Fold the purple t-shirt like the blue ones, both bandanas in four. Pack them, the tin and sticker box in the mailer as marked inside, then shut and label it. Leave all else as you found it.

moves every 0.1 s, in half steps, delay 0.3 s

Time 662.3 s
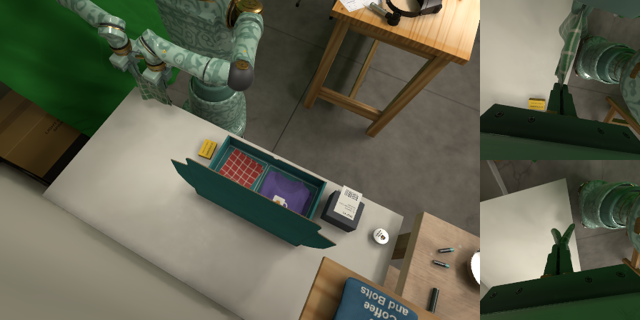C567 R404718429505600498547499588003e347658479 L431718415495600503547499588003e502671391

hold
hold
hold
L501498501
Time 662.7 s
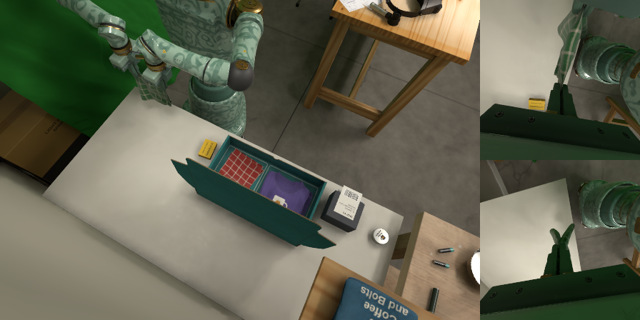C567 R404718429505600498547499588003e347658479 L431718415495600503547499588003e502671391

hold
hold
B500502500
B500507500
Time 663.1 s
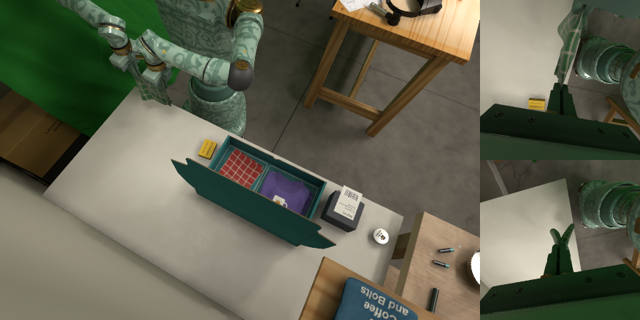C567 R404718429505600498547499588003e347658479 L431718415495600503547499588003e502671391

B501515500
B501523500
B502530501
B502536501
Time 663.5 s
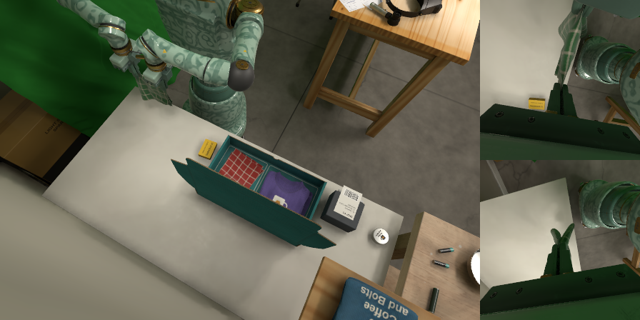C567 R404718429505600498547499588003e349658479 L431718414495600503547499588003e503671390

R500498500 B502543500
B503549500
B503554501
B503557501
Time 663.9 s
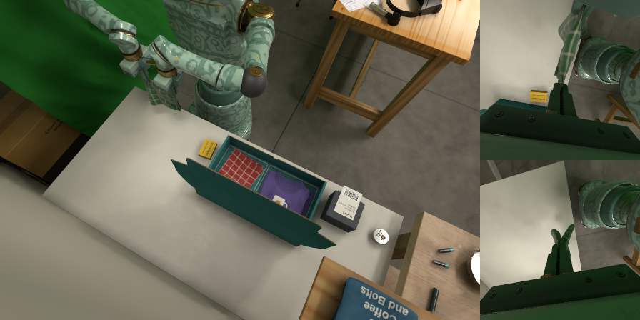C567 R417718420505600498547499588003e364658469 L444718406495600503547499588003e519671381

B503561501
B503562501
B503563500
B504564500
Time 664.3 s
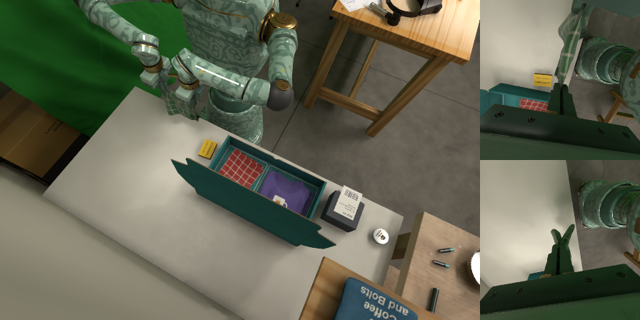C567 R436718409505600498547499588003e379658459 L463718395495600503547499588003e534671371

B504563501
B503561501
B503558501
B503555501
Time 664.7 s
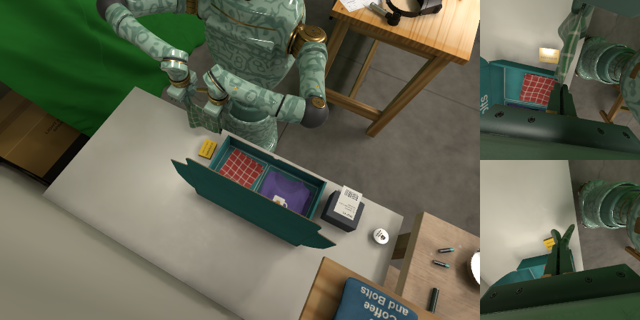C567 R460717394505600498547499588003e403658444 L487718380495600503547499588003e559671356

B503550501
B502545500
B502539500
B502533500
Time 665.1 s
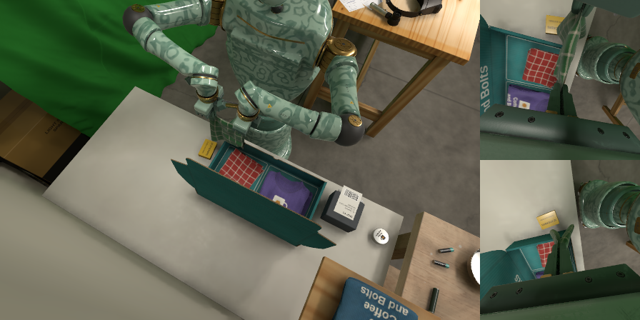C567 R482717380505600498547499588003e426658430 L509718366495600503547499589003e581671342

B501526501
B501518501
B501510500
hold
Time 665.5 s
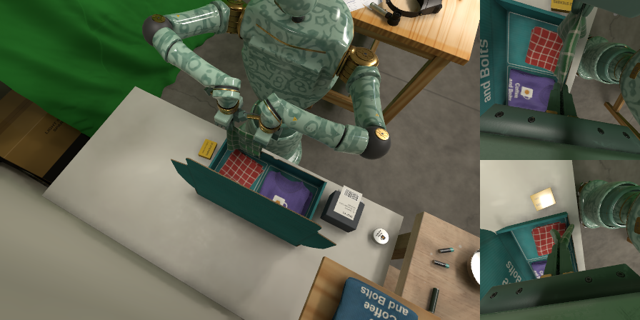C567 R497717371505600498547499588003e441658420 L525718357495600503546499589003e596671333

hold
hold
hold
hold
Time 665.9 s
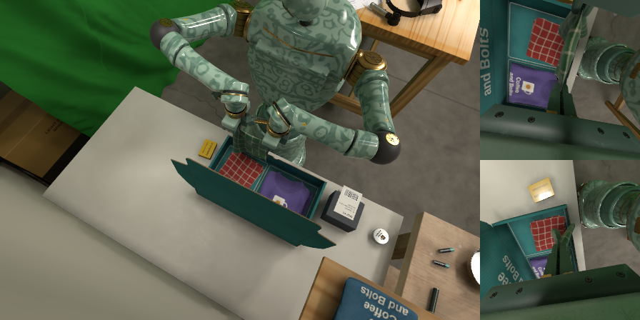C567 R502718368505600498547499588003e445658417 L529718354495600503546499589003e601671330

hold
hold
hold
hold
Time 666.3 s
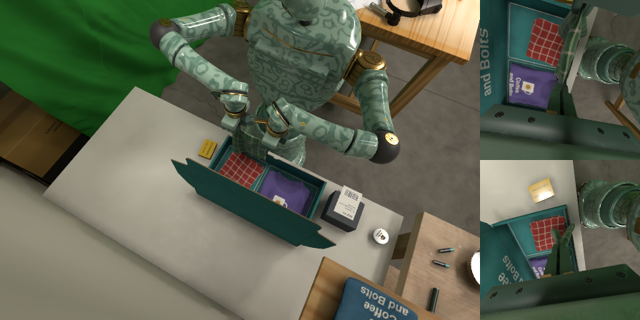C567 R502718368505600498547499588003e445658417 L529718354495600503546499589003e601671330

hold
R502500510 L502498510
R503500520 L505500518
R505500530 L506500528
R507502537 L505500535
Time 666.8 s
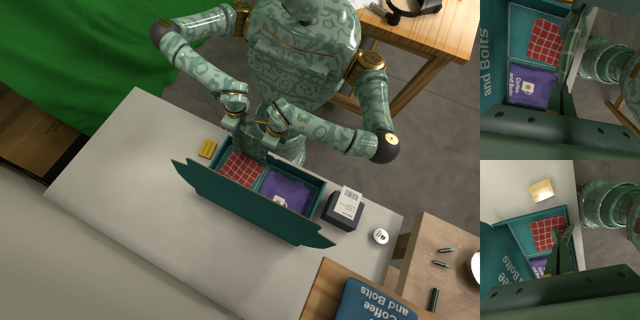C567 R502718368505600498547499588003e445658417 L529718354495600503546499589003e601671330

R507504539 L507504539
R507504539 L508506538500502500500
R509506537500502500500 L509506537
R509510534 L509508534
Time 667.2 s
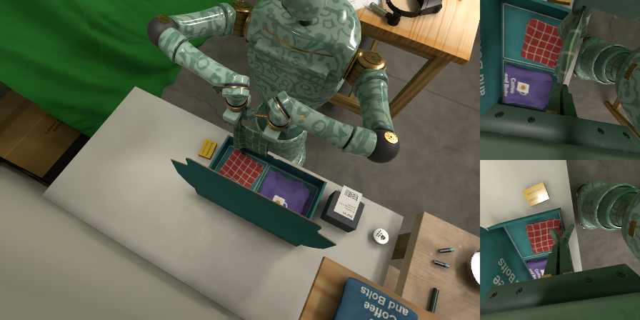C567 R503718375505600498547500588003e443657420 L530718360495600503546500589003e600670331

R509510531 L509510528499500499500
R511512527 L509512525
R510516524 L510514524
R510520521 L512520522
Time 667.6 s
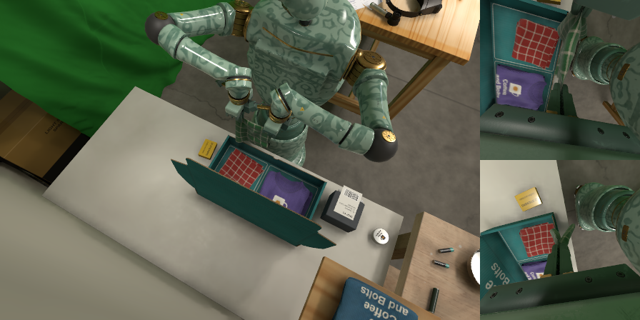C567 R505720382505600498547500588003e442656423 L532720368495600503547500588003e598669331

R510526518 L512528520
R509534517 L509534517
R506536514 L507536513
R503536508 L504536507e497536497
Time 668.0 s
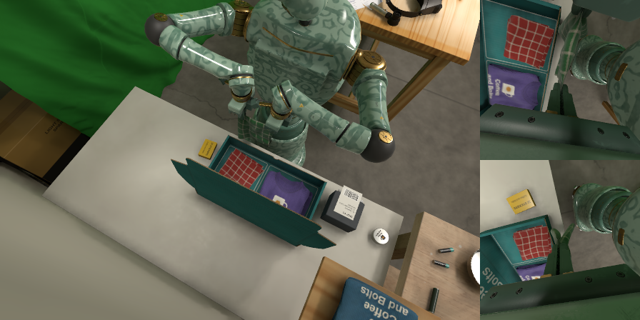C567 R507724387505600498547500588003e441657423 L534724373495600502547500588003e597670331

R501538501 L501538501
R498538496 L497538494
R494534492 L496534490
R493528487 L494528486
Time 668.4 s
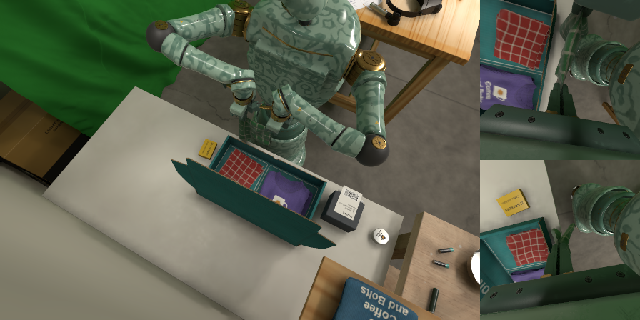C567 R508734389505600498547500588003e441664420 L535734375495600502547500588003e596678330

R490520482 L491518480
R487512476 L488512475
R482506469 L485508469
R479506467 L482506466
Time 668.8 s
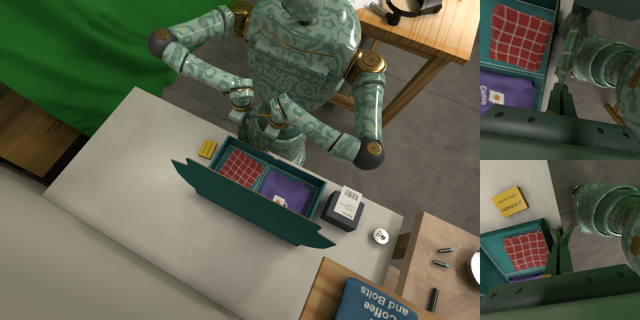C567 R507740387505600498547499588003e440668419 L534740372496600503547500588003e596683330

R479508467 L482506466
R481508468 L482508466
R482510469 L484510468
R484512471 L485512469
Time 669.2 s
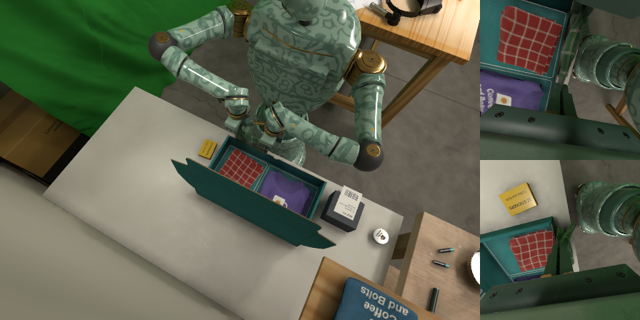C567 R503742380505600498547499588003e440671419 L530742366495600503547500588003e597685330

R485514472 L485512469
R485514472 L485514472
R482514472 L485516472
R482514472 L487514471
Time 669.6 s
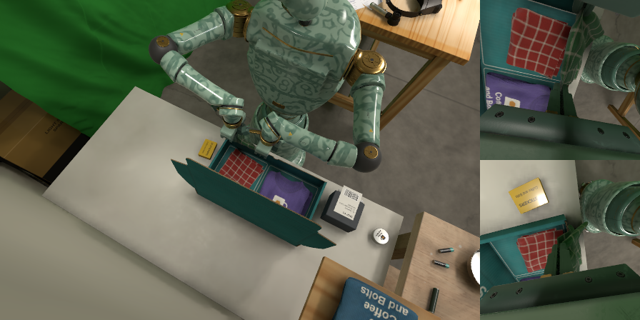C567 R499745372505600498547499588003e440674418 L526745358495600503547500588003e596688331

R485516472 L487514471
R485516472 L487516471
R482516472 L485516469e493520504
R484516474 L485516472
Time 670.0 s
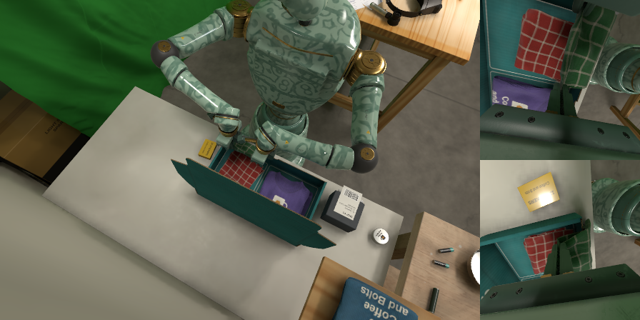C567 R496748366505600498547499588003e441677417 L523748352495600503547500588003e595691331

R484516474 L485516472
R482516472 L487516471
R482514469 L487514468
R482514469 L487514468
